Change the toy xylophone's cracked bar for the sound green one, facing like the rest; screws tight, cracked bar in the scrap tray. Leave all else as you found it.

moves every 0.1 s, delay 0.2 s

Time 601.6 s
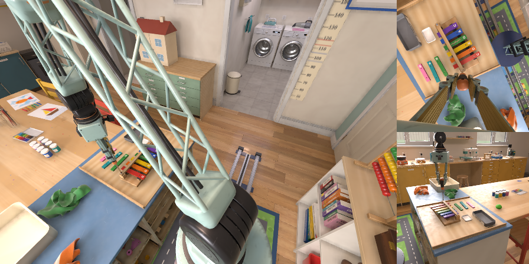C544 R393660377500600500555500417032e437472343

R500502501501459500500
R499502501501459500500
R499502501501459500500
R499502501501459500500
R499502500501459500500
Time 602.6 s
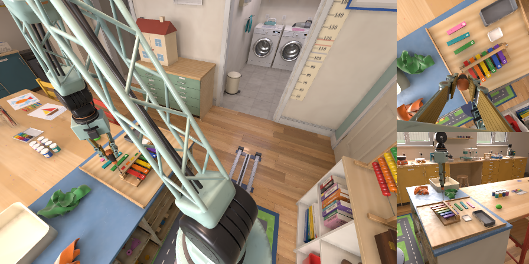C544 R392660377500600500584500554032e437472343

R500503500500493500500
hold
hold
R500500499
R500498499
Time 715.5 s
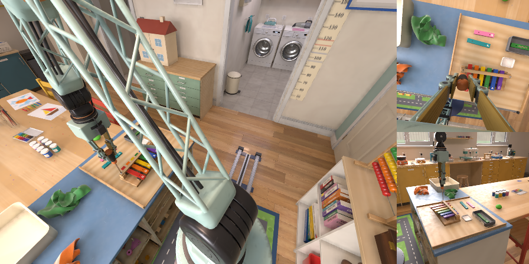C544 R392658376500600500540500592032e438471341

R500500499500462500500
R500500500500461500500
R500500500500461500500
R501500500500462500500
R501500499500462500500
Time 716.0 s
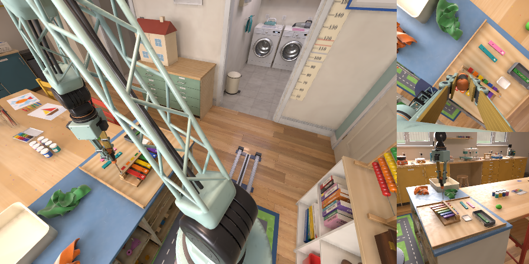C544 R392658376500600500479500598032e438471341

R501499500500461500500
R500499500500461500500
R500500500500461500500
R501500500500461500500
R501500500500461500500
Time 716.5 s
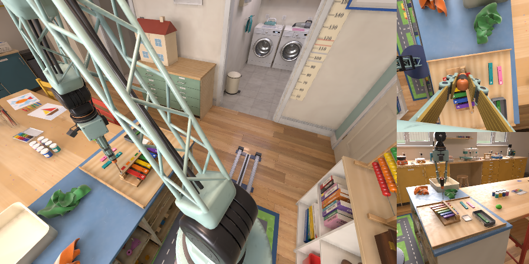C544 R392658376500600500418500558032e438470341

R501499500500461500500
R500500501500461500500
R500500501500461500500
R500500501500461500500
R501499500500462500500
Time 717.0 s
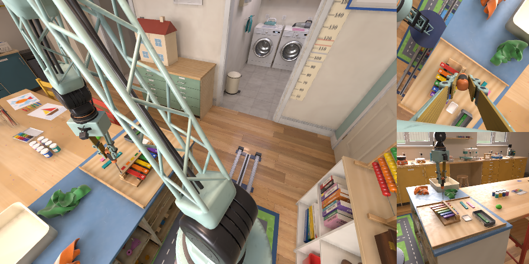C544 R392658376500600500400500494032e439470341

R501499500500461500500
R500500501500461500500
R500500501500461500500
R500500501500461500500
R500500500501461500500
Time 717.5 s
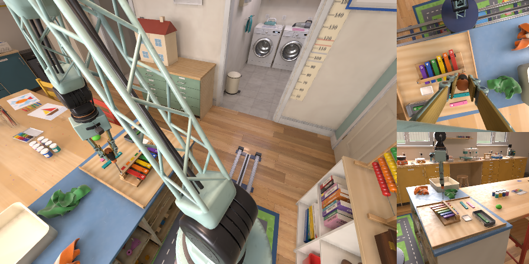C544 R392658376500600500437500423032e439470341

R500500500501461500500
R499500500500461500500
R499499501500461500500
R499500501500461500500
R500500501500461500500
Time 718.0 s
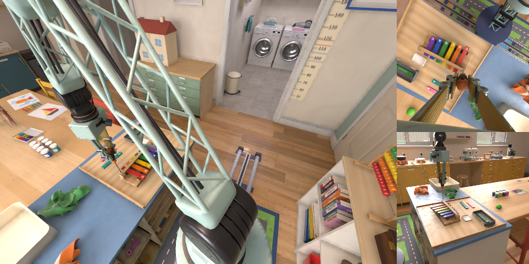C544 R392658376500600500507500400032e439470341

R500500501500460500500
R500500500500460500500
R499499499500459500500
R499500499500462500500
R500500500500469500500
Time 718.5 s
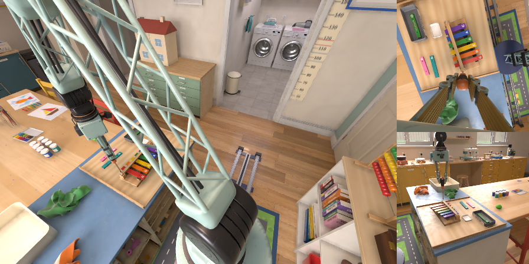C544 R392658377500600500574500433032e438471341

R500500500500477500500
R500499500500485500500
R500500500500492500500
R500500500
hold
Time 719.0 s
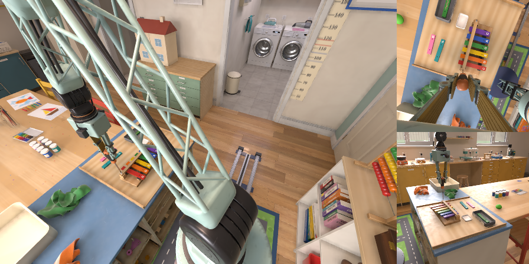C544 R392658377500600500597500474032e438471341

R500499500500500500500
hold
R500500500
R499501500
R499503500500499500500
R500506500
R500506500500508500500
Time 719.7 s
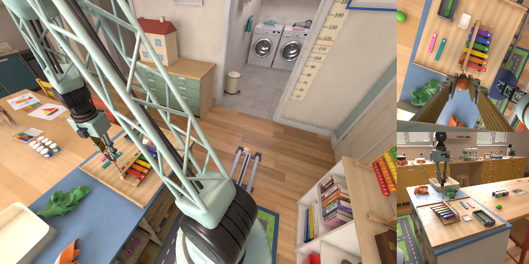C544 R392658377500600500597500475032e438471341

R500503500500525500500
R501502500500537501500
R501502500500541500500
R501502500500541500500
R500502500500541500500
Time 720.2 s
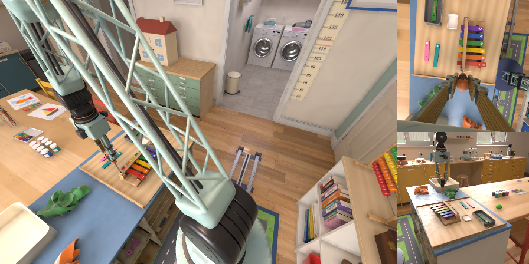C544 R392660377500600500584500446032e437472342

R501502499500541500500
R500502499500540500500
R500502499500539500500
R501502499500540500500
R501502500499539500500
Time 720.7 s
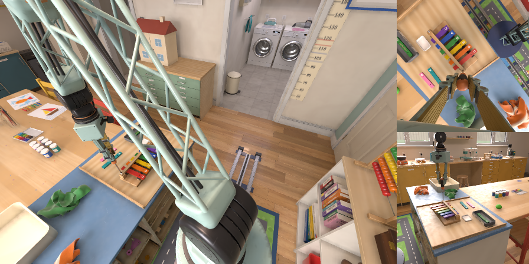C544 R392660376500600500522500402032e437471342

R500502500499539500500
R500502499500539500500
R500502498500539500500
R500502499500539500500
R499502499499539500500
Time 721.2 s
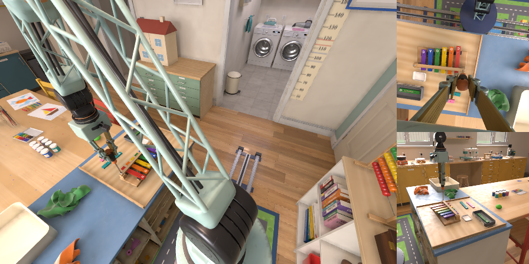C544 R392660376500600501443500418032e437471342

R499502499499540500500
R500502499499540501500
R500502499500539501500
R499501500499539501500
R498501500499539500500
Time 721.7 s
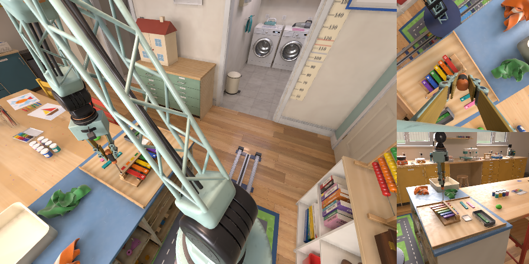C544 R392660376500600501402500480032e437471341

R499501500499539501500
R500501499500539501500
R499502500500540501500
R498502501500539500500
R498501501500539500500
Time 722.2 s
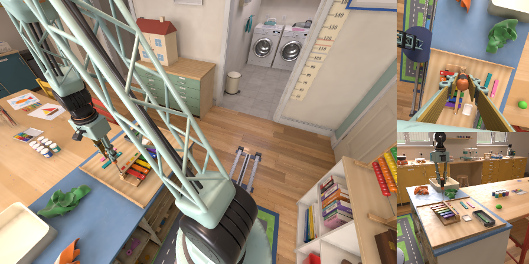C544 R392660375500600500414500552032e437471341

R499501500500539501500
R499502500500539501500
R499502501500538501500
R499502501500539501500
R500501501500539501500
